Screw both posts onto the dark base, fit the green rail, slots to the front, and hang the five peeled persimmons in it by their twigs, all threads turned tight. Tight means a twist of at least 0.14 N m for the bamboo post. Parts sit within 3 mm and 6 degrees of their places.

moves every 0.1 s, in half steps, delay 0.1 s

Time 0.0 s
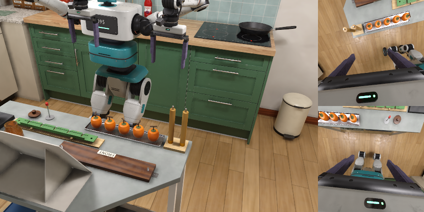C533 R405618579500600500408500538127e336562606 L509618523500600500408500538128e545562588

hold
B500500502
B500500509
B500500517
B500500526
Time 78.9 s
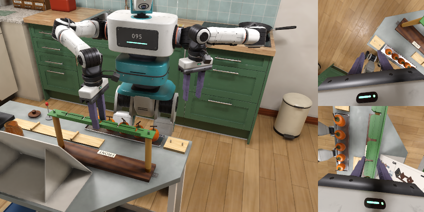C533 R444653456504600500470501405043e401583520 L534640489500600500410500456050e599585525

hold
L475516504500492500493
L446534509500484500500
L425546513500480500500
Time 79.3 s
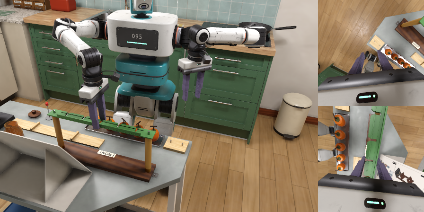C533 R444653456504600500470501405043e401584520 L532642489500600500411500454050e598584524

L416552515500478500500
L411556519500478502500e437480446
L409556518500478502500e429484445
L408554516500478502500e421494443
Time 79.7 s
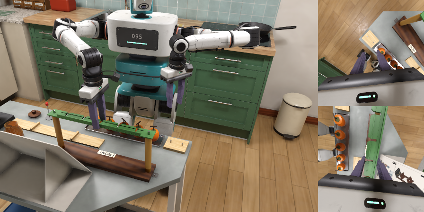C533 R444653456504600500470501405043e401584520 L515653492501600500420501440043e587581512

L408556516500478502500e416502444
L410556516500476502500e411506450
L412554517500478502500e406510457
L418550514500480502500
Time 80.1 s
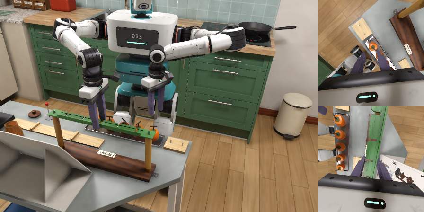C533 R444653456504600500470501405043e401584520 L495665496501600500431501427043e568580500

L429542510500482502500
L448532507500486502500
L464522506500490502500
L483510503500494502500
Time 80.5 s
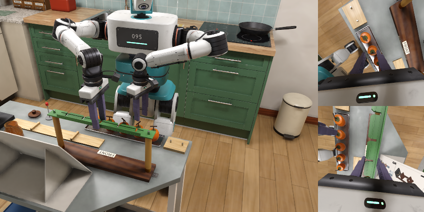C533 R444653456504600500470501405043e401584520 L480674499501600500442501419043e551584493

hold
L500500500
hold
hold
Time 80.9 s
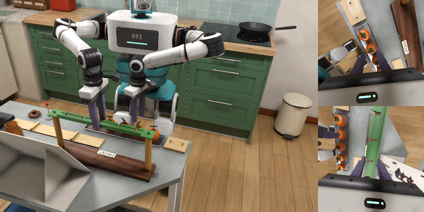C533 R444653456504600500470501405043e401584520 L478675499500600500444500417043e549584493

L500516498500498500500
L502532498500496500500
L502534498
L502524500
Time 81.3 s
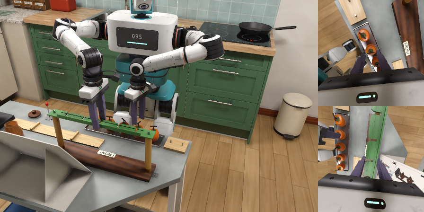C533 R444653456504600500470501405043e401584520 L478680499500600500445500416043e548586492

L500512500
hold
hold
L500500500500500500497
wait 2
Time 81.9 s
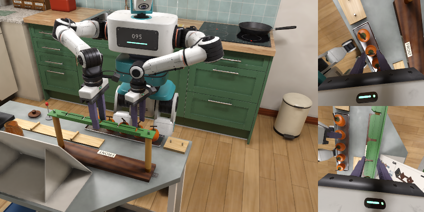C533 R444653456504600500470501405043e401584520 L478682499500600500445500416043e548588492

hold
L500500500500500500497
hold
L500500500500500500497
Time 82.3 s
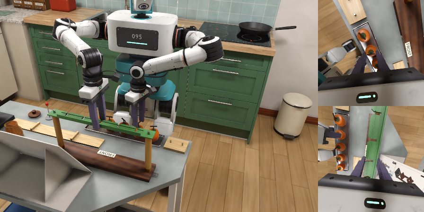C533 R444653456504600500470501405043e401584520 L478682499500600500445500416037e548588492

hold
L500500500500500500497
hold
L500500500500500500497
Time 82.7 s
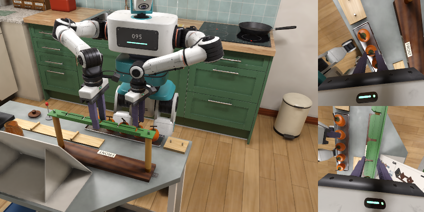C533 R444653456504600500470501405043e401584520 L478682499500600500445500416032e548588492

hold
L500496500500500500497
L500478500500500500497
L498458498500500500497
L498448498500500500497
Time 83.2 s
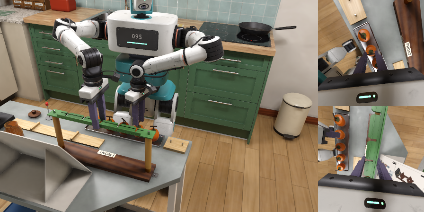C533 R444653456504600500470501405043e401584520 L478680499500600500445500416030e548587492

L500452500
L502470500500500500497
hold
hold
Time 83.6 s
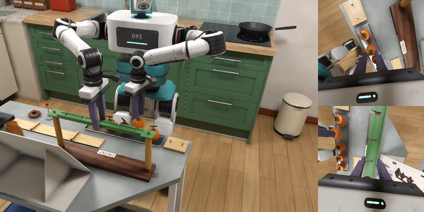C533 R444653456503600500470501405043e401584520 L478671499500600500445500416030e550583494

L498500500500500500497
Le496492501
hold
R500504500500500500514 L503494492500508500500
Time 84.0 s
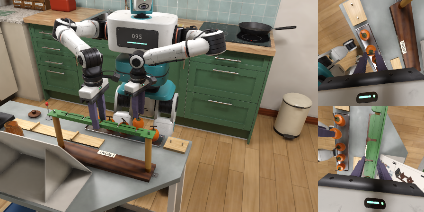C533 R444653456504600500470501405043e401584520 L478671499500600500445500416030e550582494

L508484479500524500500
L510472465500538500500
L514464456500548500500
R500498500 L517460450500554500500
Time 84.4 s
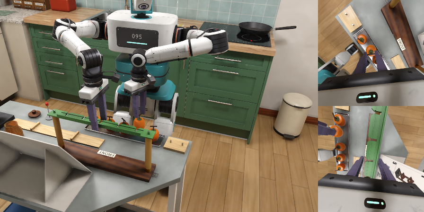C533 R444654456503600500470501405057e401584520 L480667493500600500429500430030e552581494

L519460449500556500500
R500486500500500500497 L519460449500556500500
R500464500 L518460446500558500500
R497458504500486500500 L516460446498558500500
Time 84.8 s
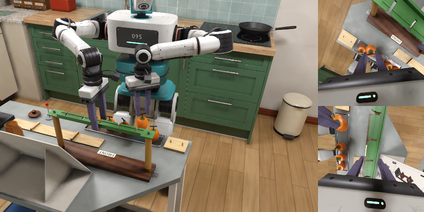C533 R444652456504600500470501405057e401583520 L484658482499600500407499464030e557581496

R490472508500466502500 L510464443498556500500e496492501
R485488516500452502497 L503472438498556498500
R480492519500444500500 L494480432500556498500
R480494523502442500497 L487488437500548500500
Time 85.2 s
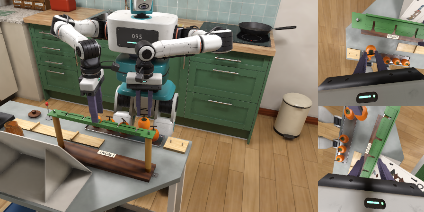C533 R441646459503600500497501400051e400580521 L486651469500600500400500506030e557581496

R479494525502442500500 L486496445498538500500
R477494526500442500497 L488498455498524500500
R475494526500442500500 L488500465
R475498528500444500500 L492500478
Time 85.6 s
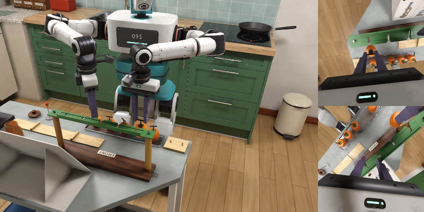C533 R436645464502600502540501408045e393580524 L483650458500600501405500530030e549583493

R476500530500444500500
R476502530500442500500 L500498498
R474504530500442502500
R472508532500444500497
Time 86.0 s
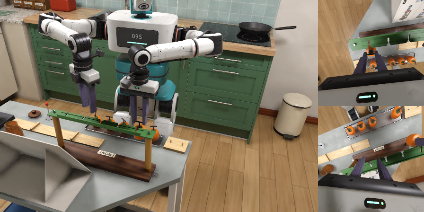C533 R431645470501600502575501434045e384580527 L482650456500600500405500530030e547583493

R474510532500444500500
R474512532500442500500 L500500500500502500500
R476516534500442500500
R474520534500442500500
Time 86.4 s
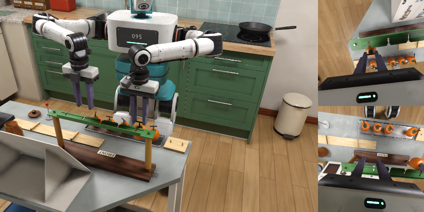C533 R425647477500600501596500472042e376582532 L482650456500600500405500531030e547583493

R474522534500442500500e467506525
R475524536500444500500e467506527
R477526537500444500500e467516525
R477530537502442500500e469522523
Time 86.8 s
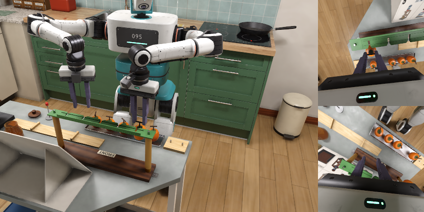C533 R420653485499600501599501515042e368584537 L482650456500600500405500531030e547583493

R479532537500442500500e469520527
R481534539500442500500e471520527
R482534542500442500500e470520529
R484538544500444500500e475518528
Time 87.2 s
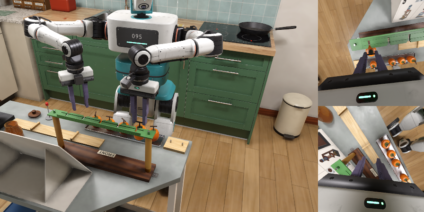C533 R415660493499600500583501556042e361589543 L482650456500600500405500531030e547583493

R488540545500444498500
R498540546502442498500
R508538546502442500500
R518534548500444500500
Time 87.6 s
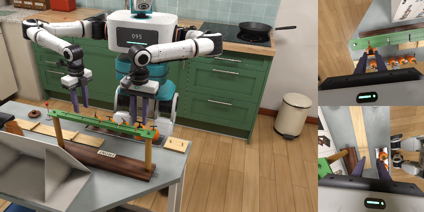C533 R414668503500600500552500586042e356593549 L482650456500600500405500531030e547583493

R530530546500444500500
R537524541500446500500
R541518534502452500500
R535510522502462498500
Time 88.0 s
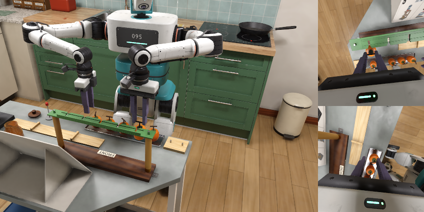C533 R420674513499600500513500599042e355596550 L482650456500600500405500531030e547583493

R524504514500474498500
R513502506500486500500
R506500503
R502500500e498492500
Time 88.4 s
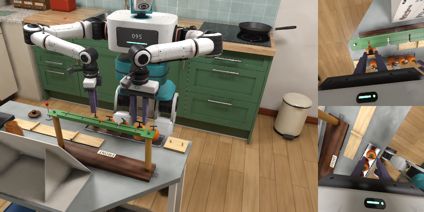C533 R425675515500600500496500600042e357597547 L482650456500600500405500531030e547583493

hold
hold
hold
hold
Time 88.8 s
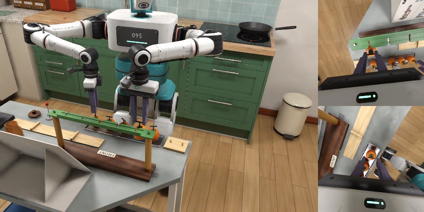C533 R425675515500600500496500600042e357596546 L482650456500600500405500531030e547583493

hold
R500516500500498500500 L496498487500498500500
R500532502 L494498475
R498534502 L491500470
R498524500500500500497 L491500470
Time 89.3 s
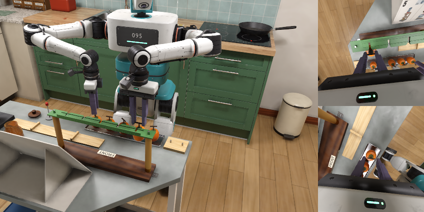C533 R425679516500600500495500600042e358598546 L482650453500600500405500530030e545583493

R500512500 L491498472
L491500472
R502500502500500500497 L492504478
R500500500500500500497 L496506487498500500513
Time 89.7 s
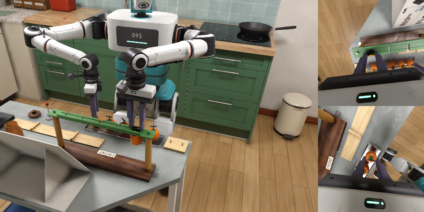C533 R425682516500600500495500600039e358600546 L480650447500600501405500530030e539584492

R500500500 L499504494
R500500500500500500497
hold
R500500500500500500497
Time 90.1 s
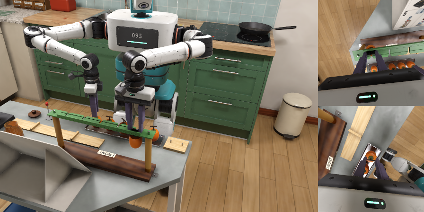C533 R425682516500600500495500600033e358600546 L479651445500600500405500530041e538585492

hold
R500500500500500500497
hold
R500500500500500500497
R500500500500500500497
R500496500500500500497
R500476500500500500497
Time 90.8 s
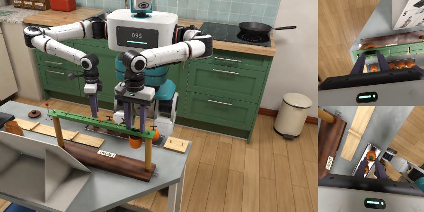C533 R425682516500600500495500600030e358600546 L479651445500600500405500530043e538585492

R500456500
R500448500498500500497
R500452500
R500470500
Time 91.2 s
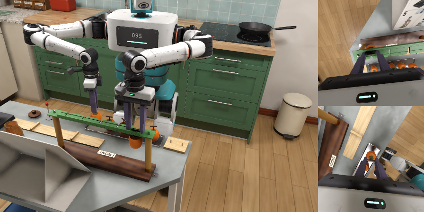C533 R425674516500600500495500600029e357596547 L479651445500600500405500530043e538585492

hold
R500500500502500500497
hold
hold
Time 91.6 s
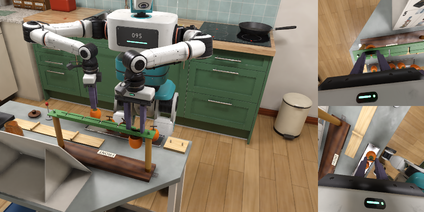C533 R425671516500600500495500600029e357595547 L479651445500600500405500530043e538585492

R496488489500486500500 L500474500
R492476476500470500500 L501448504500498500500
R488466465498458500500 L504442513500494500500
R485460461498450500500e504480501 L510456526500492500500
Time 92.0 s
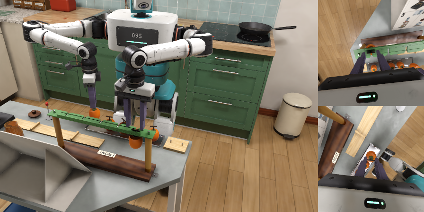C533 R424668513500600500484500599029e357594547 L479645445500600500404500529043e538583492

R483458456500448500500 L518490546500492500500
R485456457500448500500 L525524563502490500500e562498507
R485456457500446500500 L529550574502488500500e570504508
R483458456500446502500 L530566581502488500500
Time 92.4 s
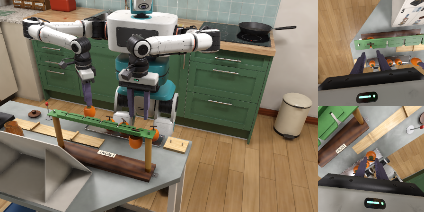C533 R421659504500600500449500586029e358590546 L483642454500600499403500523043e547580494

R483464450500446502500 L530572583502488500500
R482470444500446500500 L530574581502486500500
R480480442500448500500 L530572581502486500500
R480488442498452500500 L530570581502488500500
